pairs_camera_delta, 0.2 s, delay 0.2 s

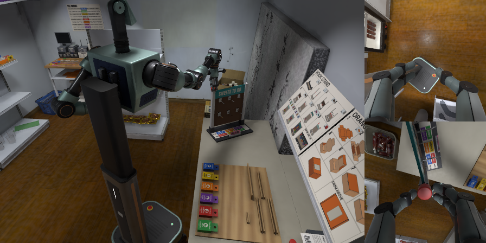R 212 -231 1617, 3 84 55, 20 53 -82, 31, tips 0 -25 145, 12 23 147, -12 24 147. L -480 88 1551, -29 88 37, 11 -35 93, 39, tips 0 29 146, 12 -28 146, -12 -28 147. Base. Camera 1878, -3 -84 -55

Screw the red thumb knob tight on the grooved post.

R: position x=-1 y=+1 z=-1 rotation rx=-1.7 ry=-42.2 rz=-27.5 grip=+1 thumb thumb_x=+0 thumb_y=+1 thumb_z=+0 index index_x=+0 index_y=+0 index_z=+0 middle middle_x=+0 middle_y=+1 middle_z=+0 | L: position x=+0 y=+0 z=+0 rotation rx=+0.1 ry=+0.0 rz=+0.0 grip=+1 index index_x=+0 index_y=+0 index_z=+0 middle middle_x=+0 middle_y=+0 middle_z=+0 | base forward=+0 left=+0 turn_left=+0.0
